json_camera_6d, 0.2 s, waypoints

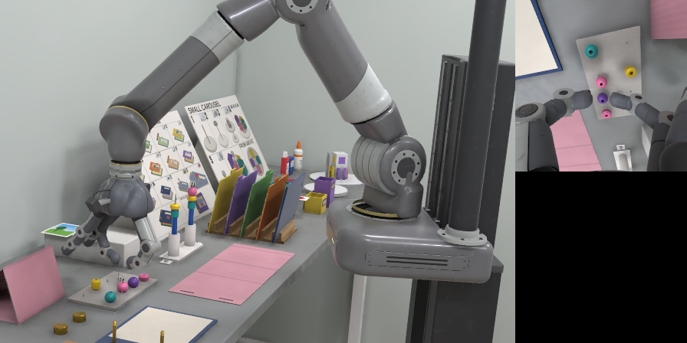R -260 180 1565, -6 98 21, -83 -16 53, 22, tips 0 -24 158, 30 122 159, 0 22 160, -30 125 156. Camera 580, 7 -98 -21
{"arm": {"position": [-0.260, 0.180, 1.565], "rotation": [-0.550, 0.142, -0.823, -0.833, -0.163, 0.528], "gripper": 0.022, "thumb": [0.000, -0.024, 0.158], "index": [0.030, 0.122, 0.159], "middle": [0.000, 0.022, 0.160], "ring": [-0.030, 0.125, 0.156]}}

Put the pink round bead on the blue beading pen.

{"arm": {"position": [-0.260, 0.183, 1.566], "rotation": [-0.547, 0.136, -0.826, -0.834, -0.171, 0.525], "gripper": 0.022, "thumb": [0.000, -0.023, 0.158], "index": [0.030, 0.125, 0.156], "middle": [0.000, 0.022, 0.160], "ring": [-0.030, 0.126, 0.157]}}
